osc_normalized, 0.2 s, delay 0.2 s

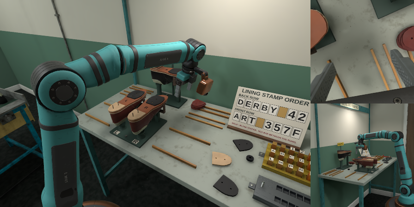R 684 -309 172, 9 22 -97, 90 -43 -1, 87. Camera -123 -499 611, 78 34 -52, 36 -93 -7

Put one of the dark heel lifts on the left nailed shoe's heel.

[0.213, -0.132, -0.131, 0.046, -0.018, -0.042, -0.57]
